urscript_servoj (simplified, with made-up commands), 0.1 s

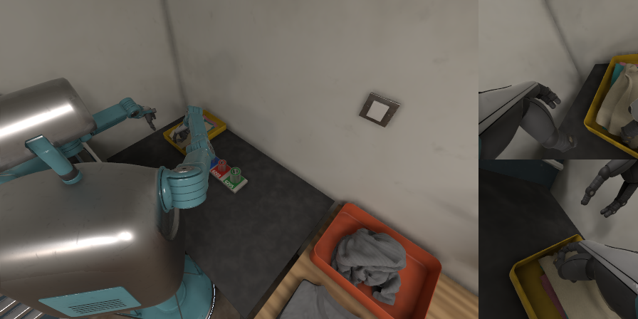R joints 62 7 -21 40 45 -76 -54, 621 -170 24, -11 -12 -99, 51 85 -16, 0, tips 32 78 94, 28 110 120, 5 40 64. L joints 84 -2 -82 45 45 -57 68, 686 -17 128, 6 -19 -98, -99 -14 -3, 70, tips 15 -5 124, 22 -89 125, 4 -89 125. Torso joints 306. Base. Camera -279 -326 903, 64 -10 -76, -15 -99 1
right: servoj([1.0796, 0.1276, -0.3651, 0.6895, 0.7778, -1.3249, -0.9370])
right: rq_move(255)
right: set_thumb([0.032, 0.078, 0.094])
right: set_index([0.028, 0.110, 0.120])
right: set_middle([0.005, 0.040, 0.064])
left: servoj([1.4640, -0.0377, -1.4352, 0.7779, 0.7822, -0.9987, 1.1805])
left: rq_move(70)
left: set_thumb([0.015, -0.005, 0.124])
left: set_index([0.022, -0.089, 0.125])
left: set_middle([0.004, -0.089, 0.125])
set_torso([0.306])
set_base([0.000, 0.000, 0.0000])

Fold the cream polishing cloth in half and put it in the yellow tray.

right: servoj([1.0851, 0.1238, -0.3725, 0.6832, 0.7670, -1.3264, -0.9273])
right: set_index([0.027, 0.110, 0.121])
left: servoj([1.4643, -0.0397, -1.4347, 0.7729, 0.7835, -0.9972, 1.1777])
left: rq_move(68)
left: set_thumb([0.015, -0.004, 0.124])
left: set_index([0.022, -0.090, 0.125])
left: set_middle([0.004, -0.090, 0.125])
